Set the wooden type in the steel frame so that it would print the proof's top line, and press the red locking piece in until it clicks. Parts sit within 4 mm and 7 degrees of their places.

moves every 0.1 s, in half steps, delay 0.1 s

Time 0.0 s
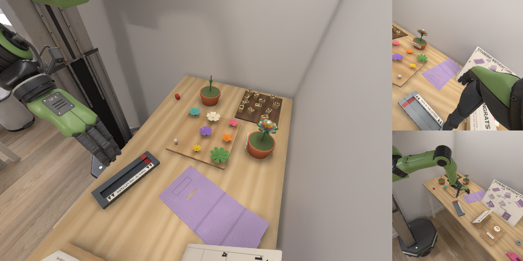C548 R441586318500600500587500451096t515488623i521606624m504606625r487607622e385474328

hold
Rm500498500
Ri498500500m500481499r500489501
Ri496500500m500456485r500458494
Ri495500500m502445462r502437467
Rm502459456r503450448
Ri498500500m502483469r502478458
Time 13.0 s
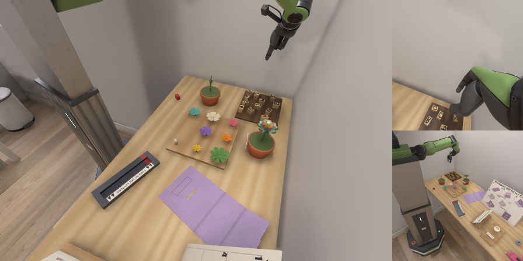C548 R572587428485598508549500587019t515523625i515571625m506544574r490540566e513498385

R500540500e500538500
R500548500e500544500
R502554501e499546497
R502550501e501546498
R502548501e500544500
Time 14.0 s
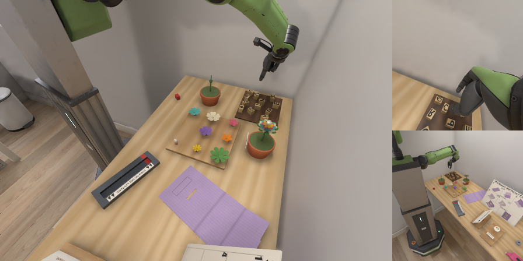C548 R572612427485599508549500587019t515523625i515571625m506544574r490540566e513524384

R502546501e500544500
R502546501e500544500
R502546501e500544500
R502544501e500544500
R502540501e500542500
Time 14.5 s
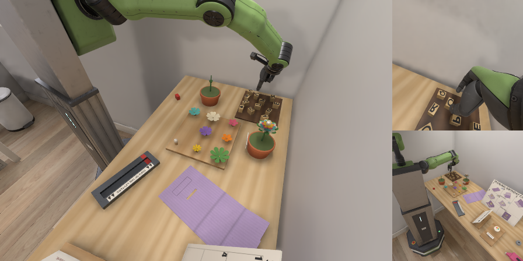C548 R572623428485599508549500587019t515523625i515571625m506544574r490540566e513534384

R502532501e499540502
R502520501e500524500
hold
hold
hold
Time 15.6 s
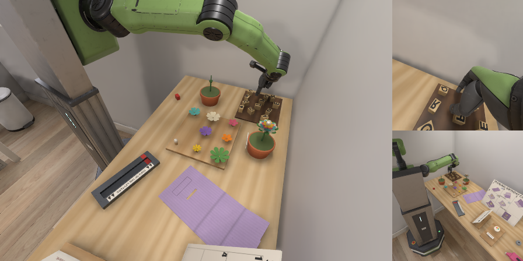C548 R572629428484598509548500588019t515523625i515571625m506544574r490540566e513542385

R500486500503498503500
R500488500501498503500
R500488500501498503500
R500488500501498503500
R500488500501498503500
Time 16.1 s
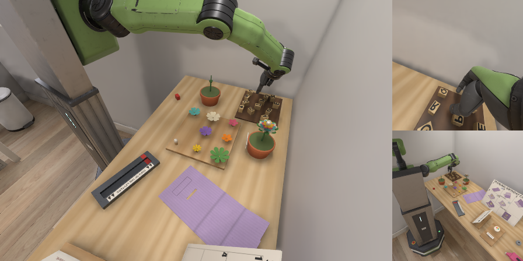C548 R572626428481598510547500588019t515523625i515571625m506544574r490540566e513541385

R500488500501498503500
R500488500501498503500
R500486500501498503500
R500486500501498503500
R500488500501498503500
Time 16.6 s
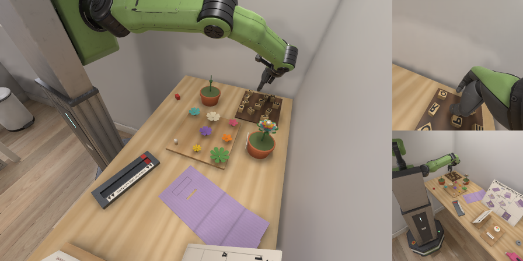C548 R572622428479597511545500589019t515523625i515571625m506544574r490540566e513540386

R500488500501498503500
R502486501
R506482502
R508480503
R511476504
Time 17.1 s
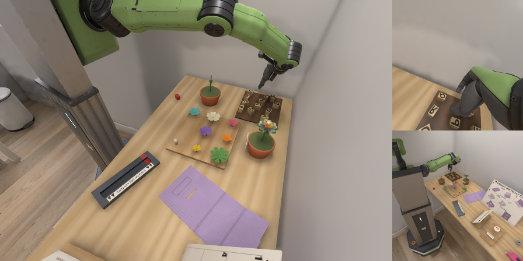C548 R573618428477597512544500590019t515523625i515571625m506544574r490540566e514539387

R516472503
R518470504499502497500
R517470506
R509480505
R504492501
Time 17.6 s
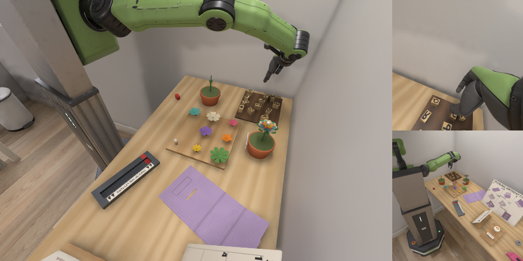C548 R577611429478597511545500589019t515523625i515571625m506544574r490540566e514536390

R503498499500500500500
hold
hold
hold
hold
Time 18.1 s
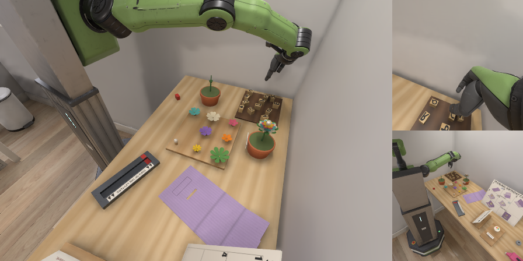C548 R578610429478597511545500589019t515523625i515571625m506544574r490540566e514537390

hold
R499500502
hold
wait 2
R500506500499500497500
R501516498498502495500
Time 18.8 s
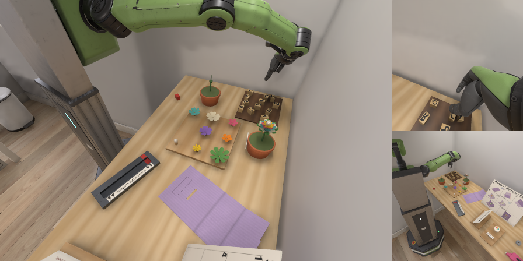C548 R578611429479597511545500589019t515523625i515571625m506544574r490540566e514537390

R503524497496502492500
R505528498497502490500
R505532498496502488500
R508534496496502488500
R506534496494502487500
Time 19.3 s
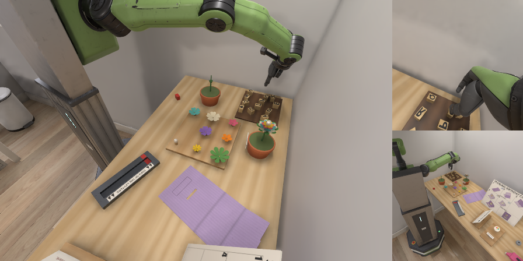C548 R580619428488599507547499589019t515523625i515571625m506544574r490540566e514538388

R504532495493502489500
R505532493493500489500
R505532493494500487500
R505528493495502490500
R502522494494502492500
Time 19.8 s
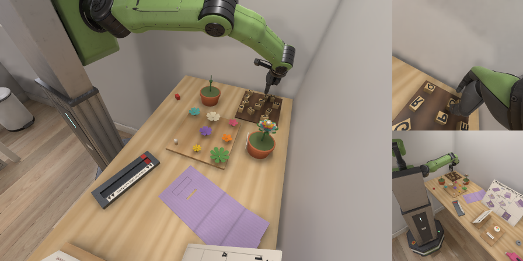C548 R581627426499600502547499588019t515523625i515571625m506544574r490540566e514540387

R499516496496502492500
R499512496498500495500
R499506497497500497500
R500502500
hold
